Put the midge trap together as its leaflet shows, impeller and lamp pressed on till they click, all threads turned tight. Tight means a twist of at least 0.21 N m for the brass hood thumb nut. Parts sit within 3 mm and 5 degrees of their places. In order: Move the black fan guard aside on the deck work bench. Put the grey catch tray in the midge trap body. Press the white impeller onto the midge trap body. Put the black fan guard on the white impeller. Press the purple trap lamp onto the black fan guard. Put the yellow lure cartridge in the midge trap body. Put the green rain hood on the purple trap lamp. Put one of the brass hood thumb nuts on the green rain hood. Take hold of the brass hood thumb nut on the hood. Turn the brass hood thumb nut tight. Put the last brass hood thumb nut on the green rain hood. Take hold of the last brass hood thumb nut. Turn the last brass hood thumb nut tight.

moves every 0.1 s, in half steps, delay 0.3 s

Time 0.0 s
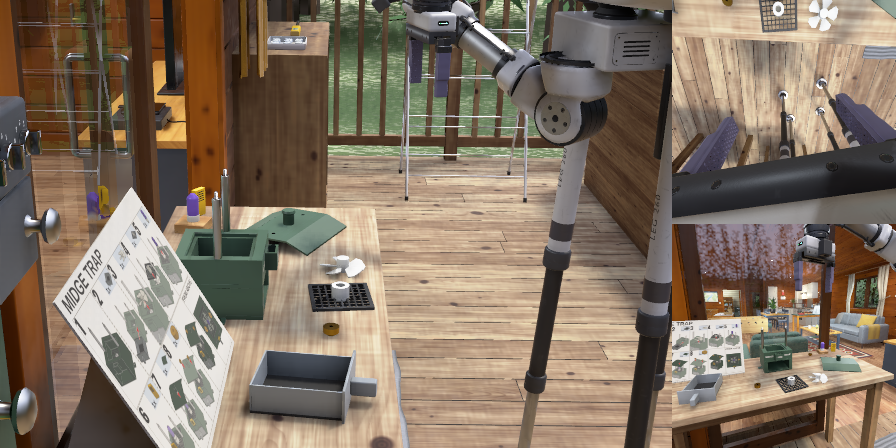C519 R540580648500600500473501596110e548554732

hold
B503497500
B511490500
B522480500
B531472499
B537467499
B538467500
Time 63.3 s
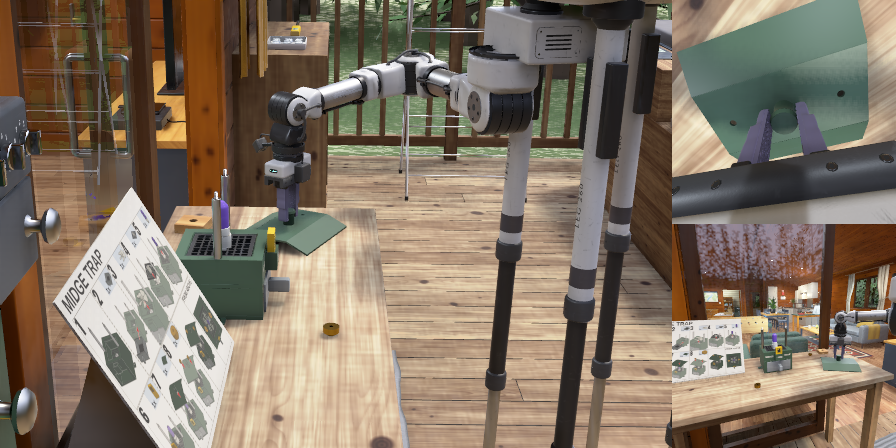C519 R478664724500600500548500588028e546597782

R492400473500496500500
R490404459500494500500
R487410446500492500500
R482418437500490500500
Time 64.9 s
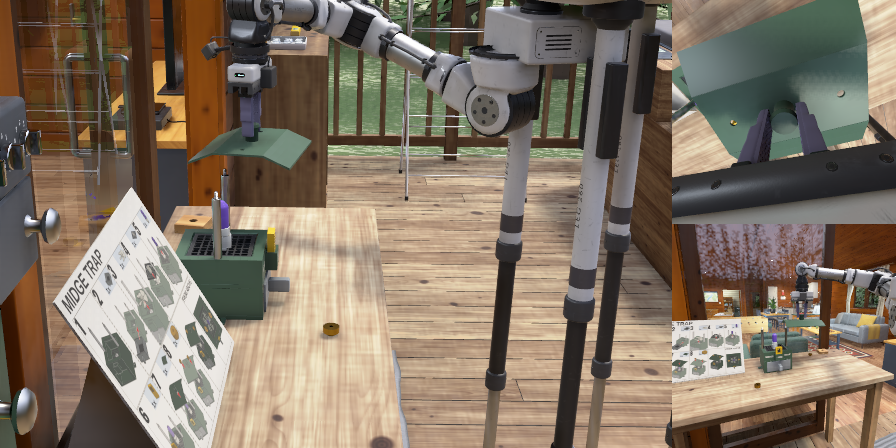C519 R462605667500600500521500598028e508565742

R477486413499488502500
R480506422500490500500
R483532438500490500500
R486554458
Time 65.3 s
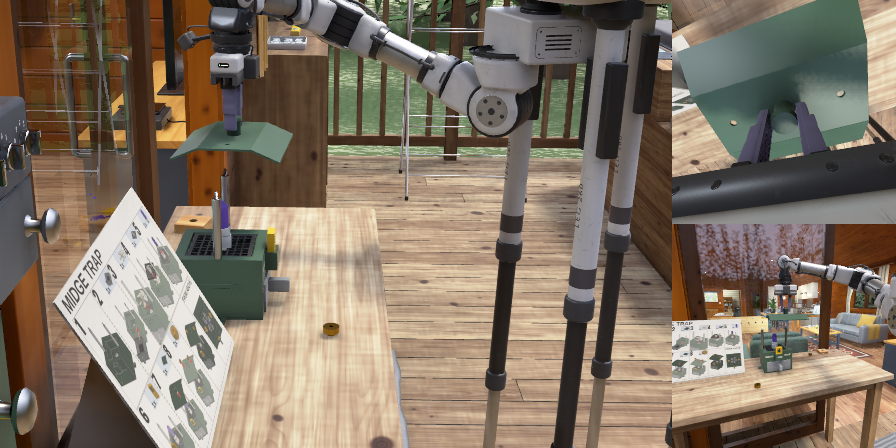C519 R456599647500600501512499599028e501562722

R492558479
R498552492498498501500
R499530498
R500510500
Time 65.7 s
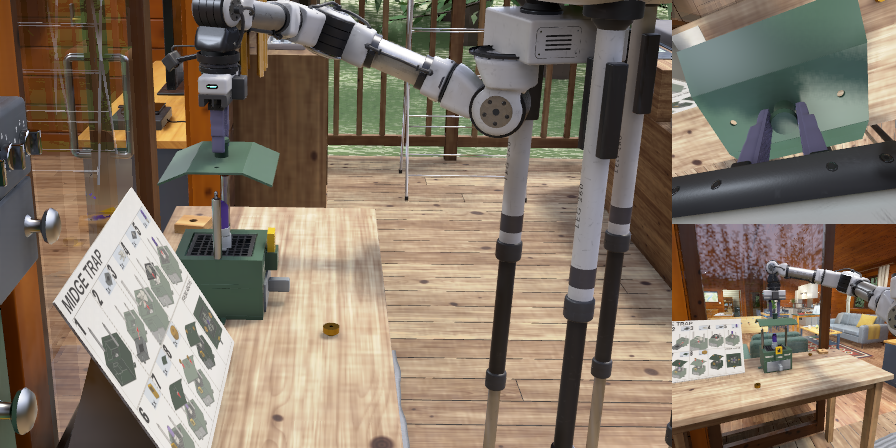C519 R453609637500600501507499600028e497567714

hold
hold
R500502500
R500506500502500499500
R498508501
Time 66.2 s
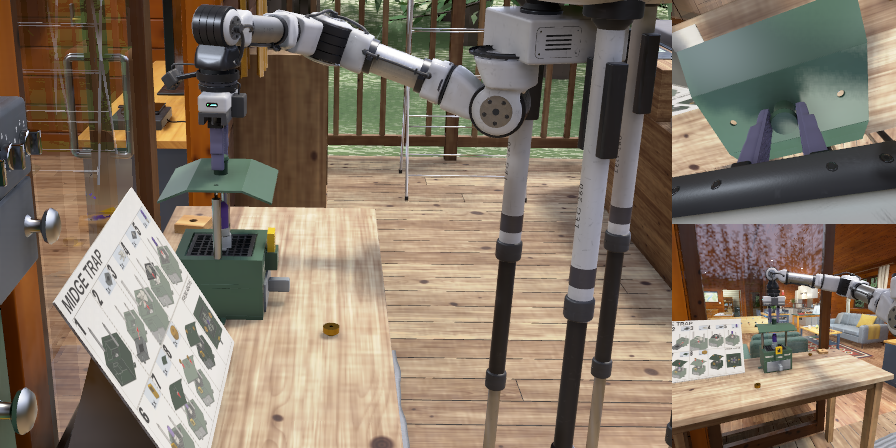C519 R453613637500600500506500600028e496569715

R498508501
R500510500
R500510500
R500510500
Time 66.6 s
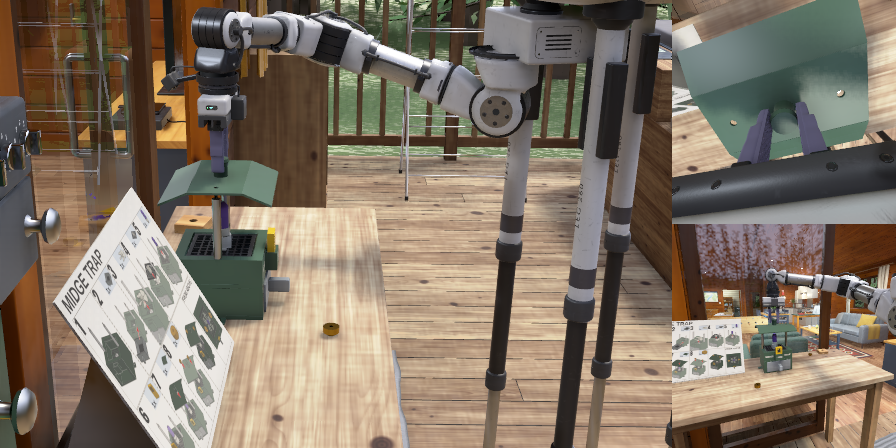C519 R453614637500600501506499600028e496570714

R500510500
R500510500
hold
hold
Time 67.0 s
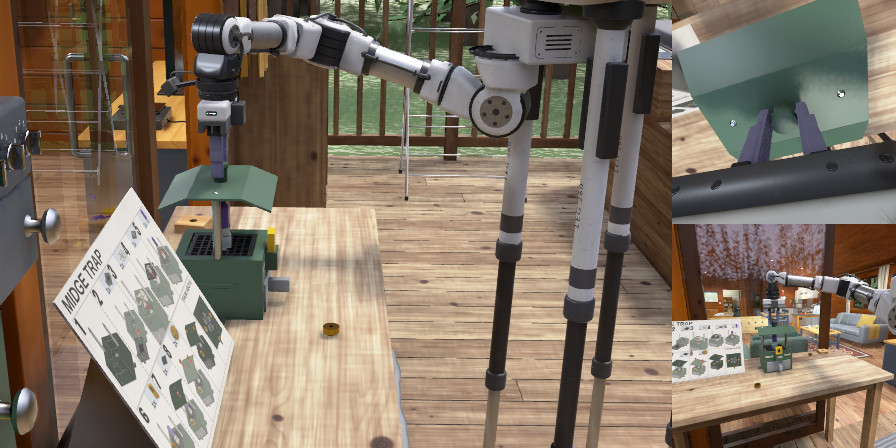C519 R453617637500600501506499600028e496571715

R500502500500500500522
hold
hold
hold
hold
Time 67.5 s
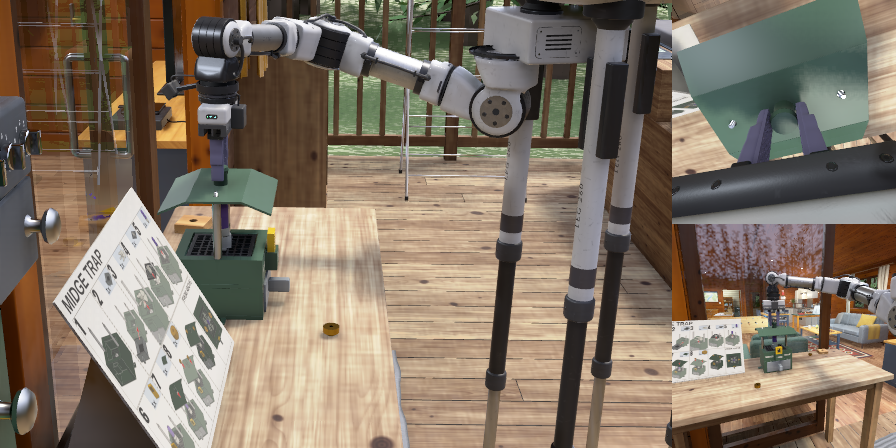C519 R453618637500600501506499600028e496572715

hold
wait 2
R499466504
R497434511500502500500
R490428538500508500500
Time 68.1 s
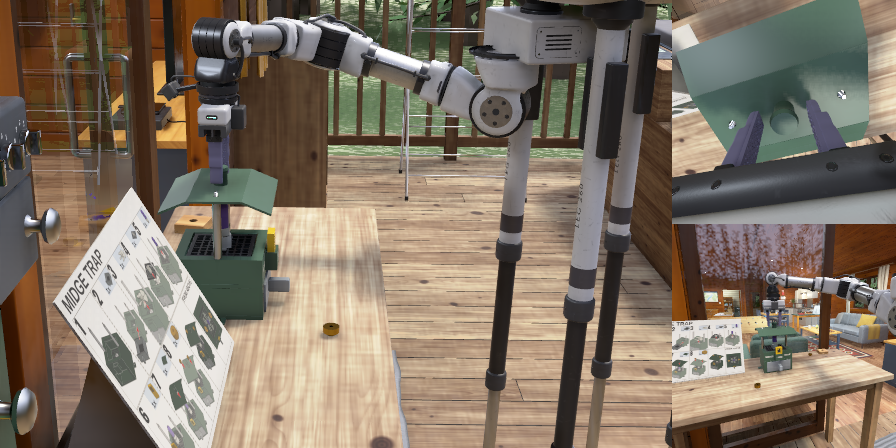C519 R453618637500600501506499600050e496572715

R479448566500514500500
R471484587500516500500
R469522594500518500500
R469544594500518500500
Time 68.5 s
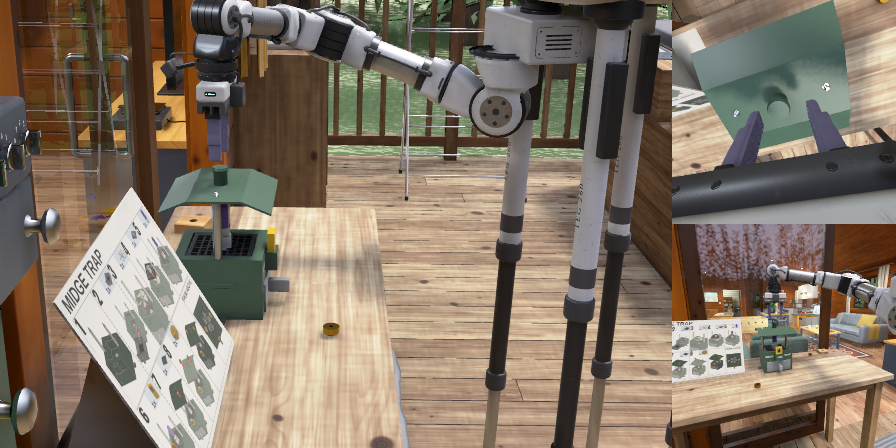C519 R451606643500600501510499599050e498566719

R470552592500518500500
R471556589502518499500
R471556589502518499500
R473560587500516500500
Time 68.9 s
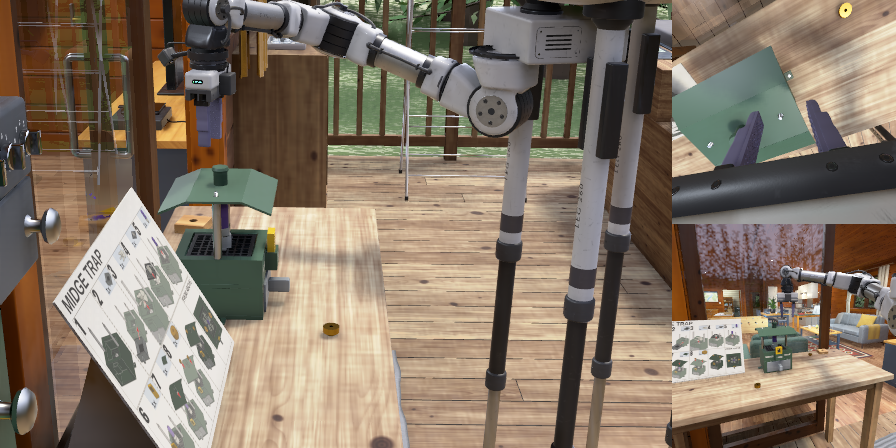C519 R445611663500600500523500597050e502570733

R472562585500516500500
R474568578500514500500
R477574571500514500500
R482576559500512500500
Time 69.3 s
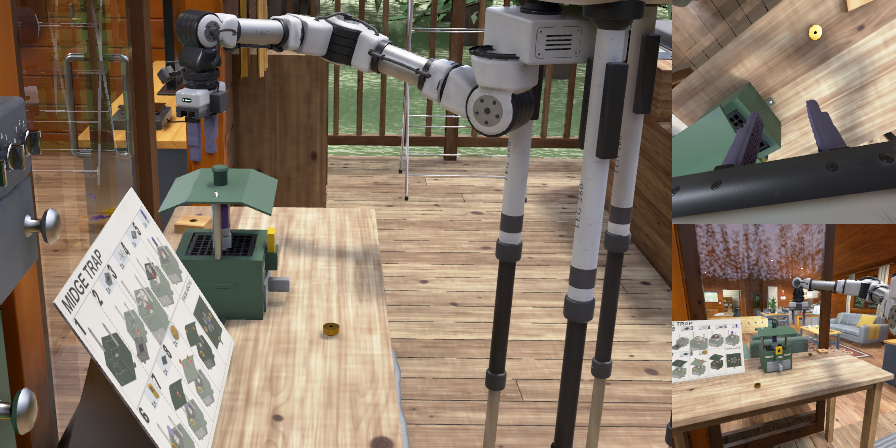C519 R439624682500600501536499593050e505577744

R484576546501510502500
R488580537501506502500
R490582530500506500500
R491586521
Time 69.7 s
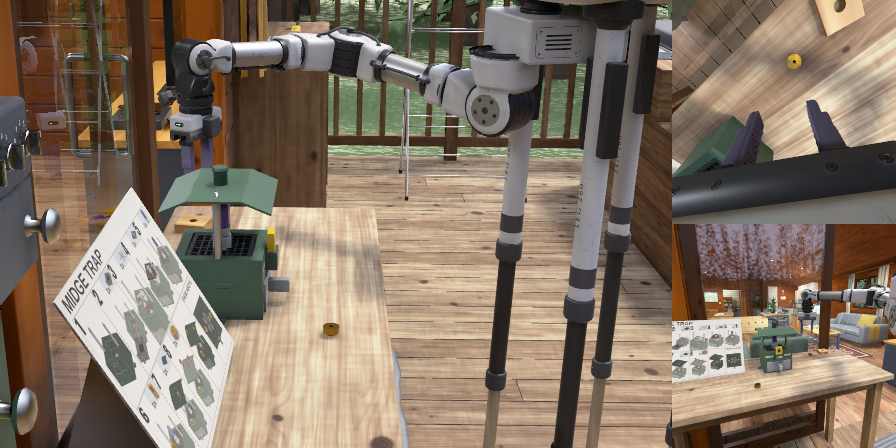C519 R435640697500600500545499589050e508585750

R495584512500502500500
R498574507
R499560502
R500534500
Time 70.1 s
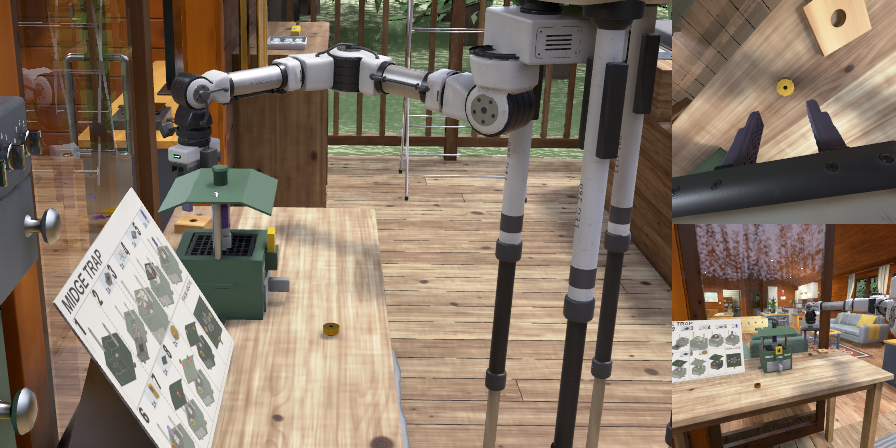C519 R433658702501600500548499588050e508594752

R500510500
hold
hold
R498512501500502500500
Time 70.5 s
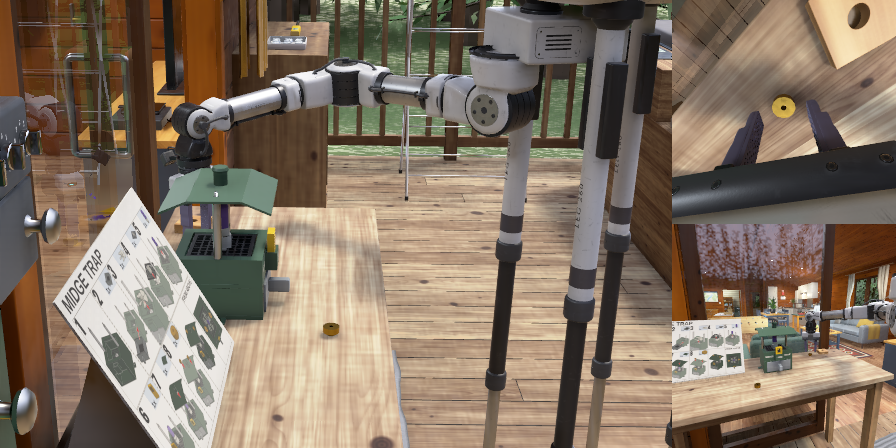C519 R433669703501600501548499588050e508598751

R498524501
R500526500
R500522500
R500512500
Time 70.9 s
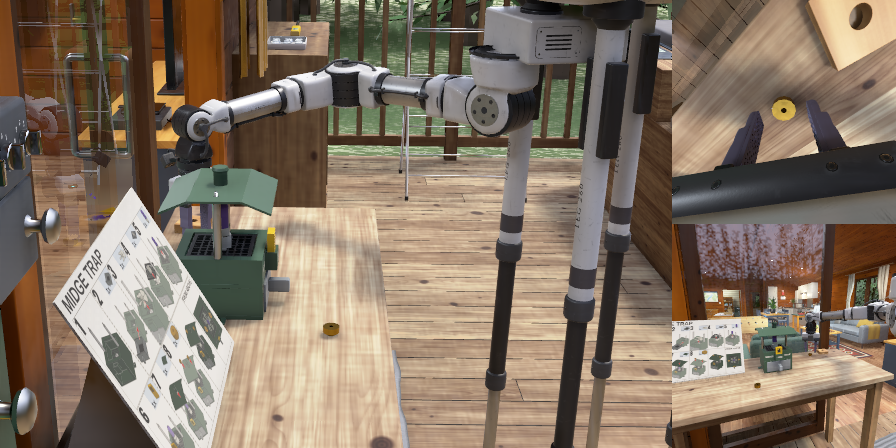C519 R432672703500600500549499587050e507600751

hold
hold
R500500500499500502460
R500502500499500502460
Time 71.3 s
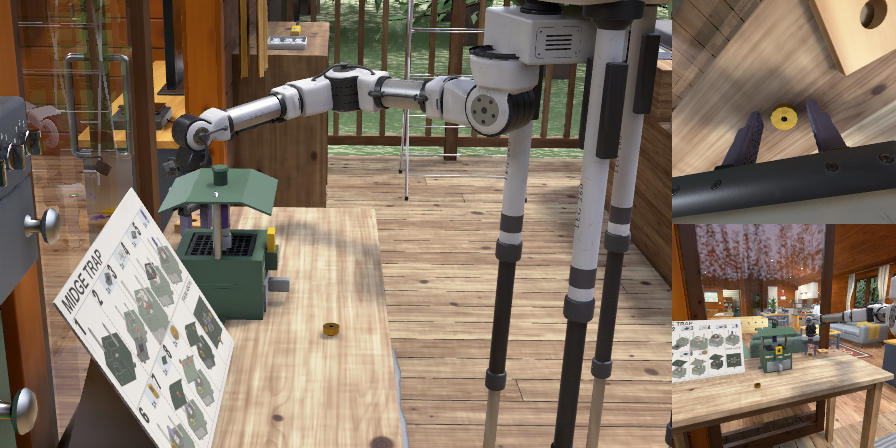C519 R432674703500600501549499587050e507601751

R500502500500500500460
hold
R500500500
R501500502500500500466
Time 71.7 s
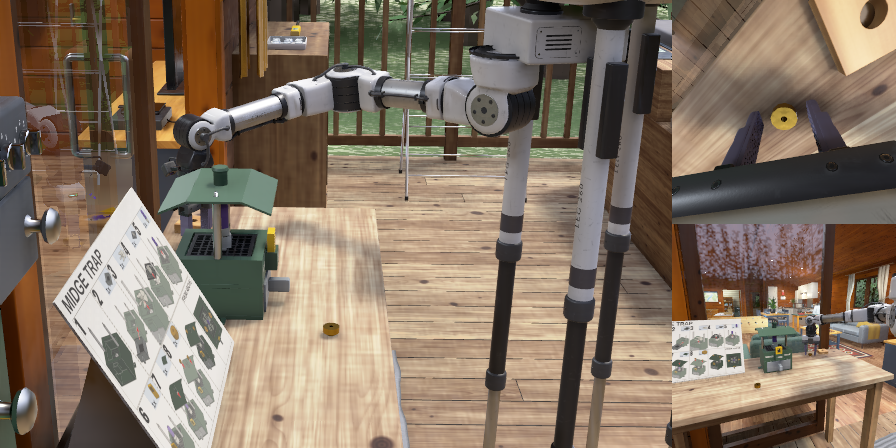C519 R432674703500600500549500587049e508601751

hold
hold
hold
hold
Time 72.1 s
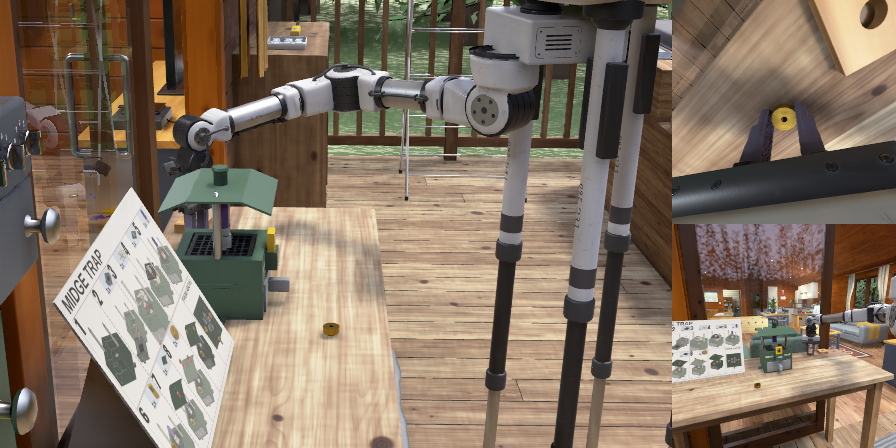C519 R432674703500600500549500587025e508601751

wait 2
R499464498
R501428498
R504404499
R503398495500496500500
R506394486500488500500
R512396476499482498500
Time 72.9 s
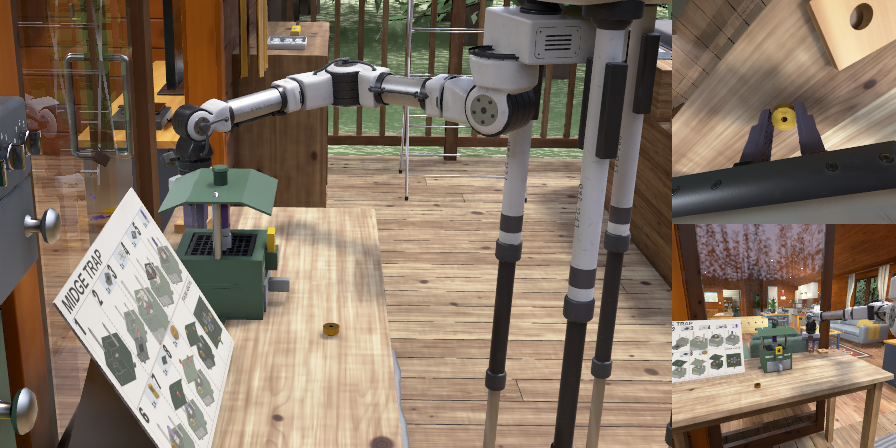C519 R433664703499600500549500587025e508594752

R516402462501474498500
R521408450502466499500
R528418438500456500500
R532428429500448500500
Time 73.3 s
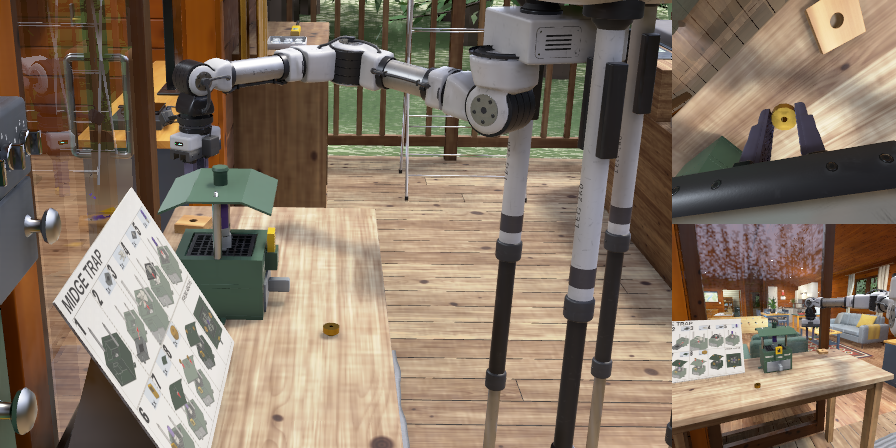C519 R434641699500600500540500592025e508583750

R533440420500442500500
R536450413500438500500
R539456410499436498500
R541462409499436498500
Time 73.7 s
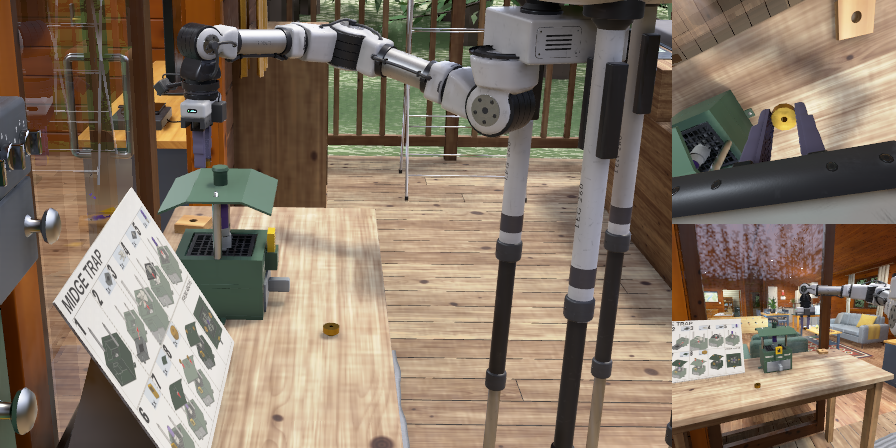C519 R441623683499600500500500600025e506576744

R536470415500440500500
R533480424500446500500
R527498440500456500500
R519514457500468500500
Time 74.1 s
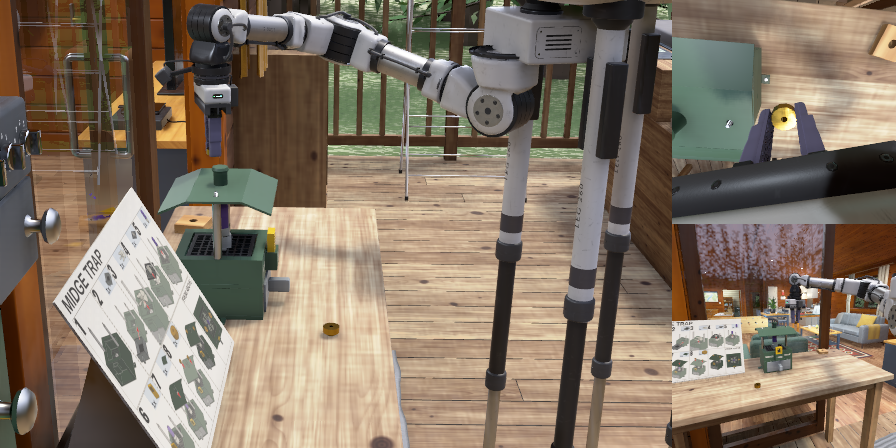C519 R449614663500600500454500589025e502573735

R508514477500484500500
hold
hold
hold
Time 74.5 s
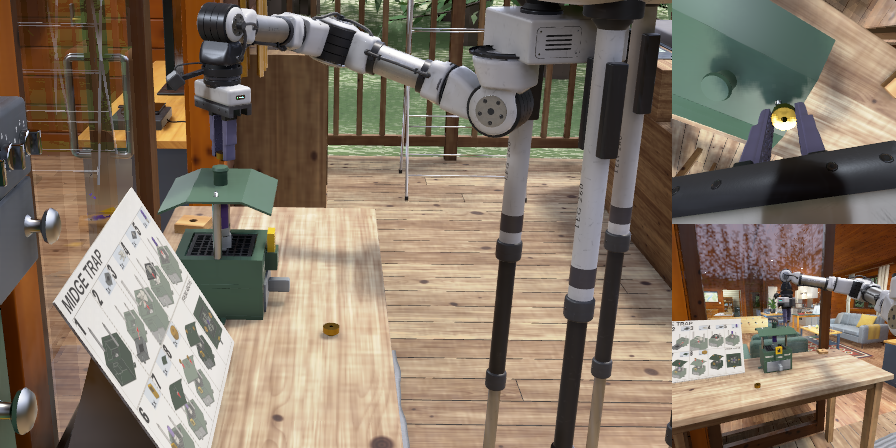C519 R453615653500600500434500575025e499574729

R498506501
R498512501499500498500
R500512500
R500508500
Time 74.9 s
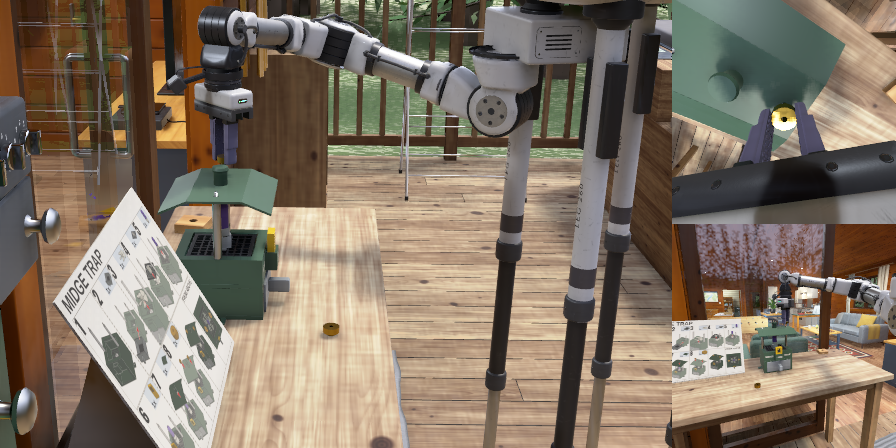C519 R453615653500600500433500575025e499574729

R500506500
R500506500500508500500
R499502502500550500500
R499502502500594500500
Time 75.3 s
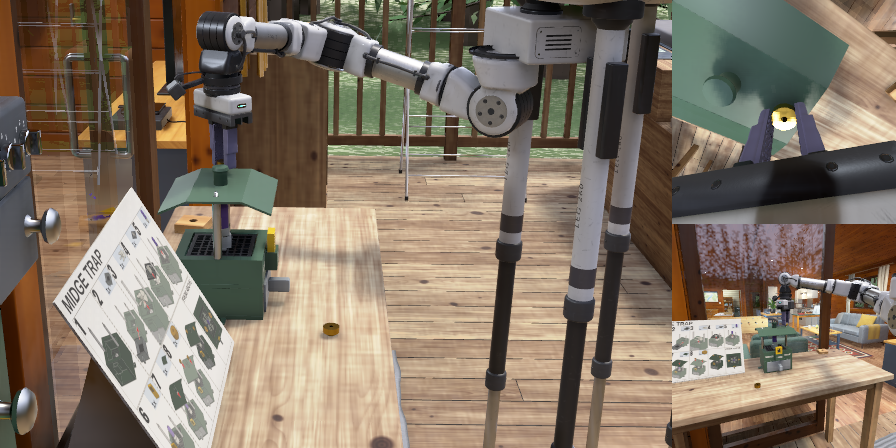C519 R453618653501600500433500574025e499575729

R499502502500614500500
R501502502500620500500
R500502500500620500500
R500502500499618498500
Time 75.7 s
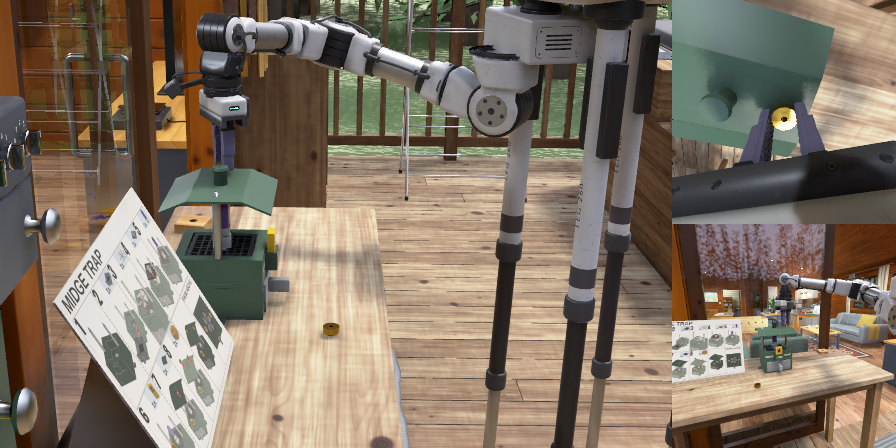C519 R453618653500600500485500599025e500573730

R500502500499618498500
R500502500500620500500
R500502500500620500500e506484500
R500502500500620500500e502496501
